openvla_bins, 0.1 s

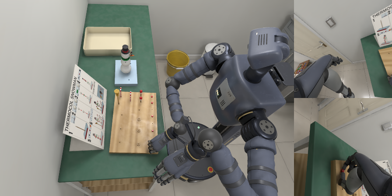R 27 284 1096, -49 27 83, -60 58 -55, 1, tips 17 34 106, 19 56 108, 7 44 68, -10 40 60, -21 40 54. L 83 263 721, -7 54 84, 87 -37 31, 96, tips 15 12 123, 21 -106 124, 4 -106 125, -13 -107 122, -28 -104 102. Base. Camera 1090, 7 -54 -84

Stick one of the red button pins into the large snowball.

128 126 125 128 128 128 0 128 128 128 128 128 128 128 128 126 128 129 128 128 129 127 128 128 128 128 128 128 255 128 128 128 128 128 128 128 128 128 128 128 128 128 128 128 128 128 128
